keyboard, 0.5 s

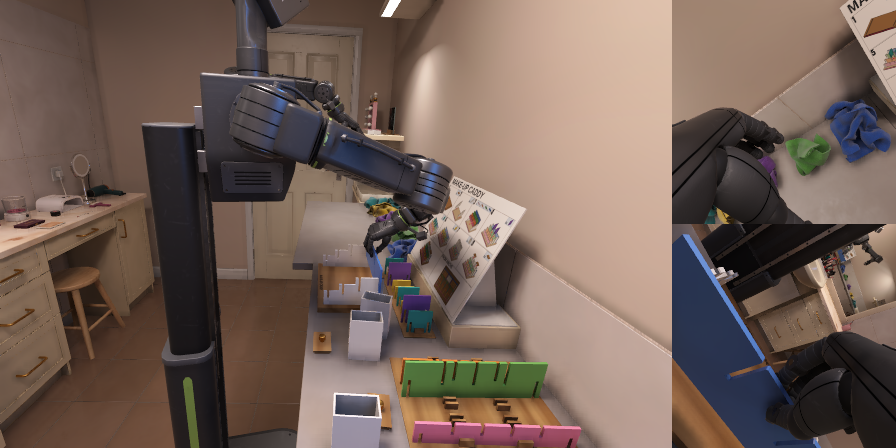R 131 373 911, -14 93 34, -99 -9 -14, 0, tips 12 33 104, 22 45 105, 5 44 105, -9 36 47, -18 35 43. L 53 81 1223, 0 100 0, -97 0 -23, 81, tips 13 10 103, 18 -89 104, 3 -89 105, -11 -90 102, -24 -88 86. Base. Camera 497, 1 30 95, 100 -4 0

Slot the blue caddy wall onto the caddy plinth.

R> f11 w2 k2 thumb 1 0 0 index 0 -1 -1
